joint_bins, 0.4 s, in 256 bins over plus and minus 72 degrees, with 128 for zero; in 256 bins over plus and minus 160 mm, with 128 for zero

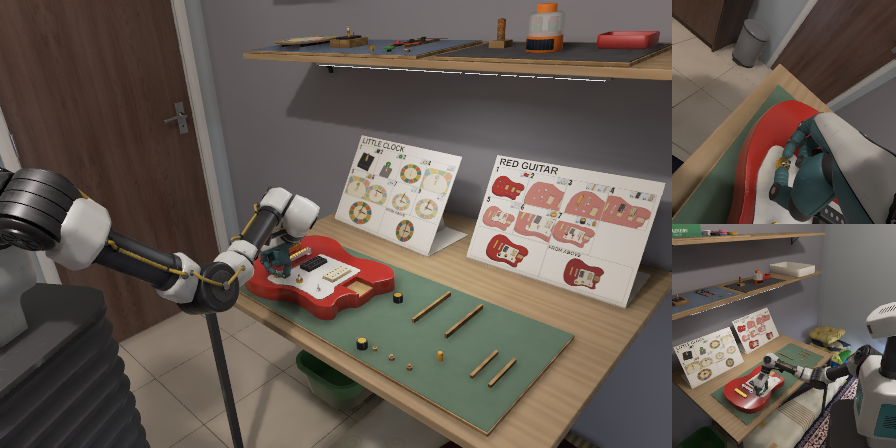R joints 35 22 73 54 -92 -64, 556 -284 836, 0 -1 -100, 44 90 -1, 4, tips 18 33 106, 18 60 108, 6 43 69, -10 40 61, -21 39 55. Torso joints 348. Base. Camera -516 -793 1504, 87 27 -41, 27 -96 -8

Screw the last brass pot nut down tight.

106 118 158 77 154 213 0 128 131 127 128 125 126 128 128 124 128 129 126 128 129 126 128 128 128 128
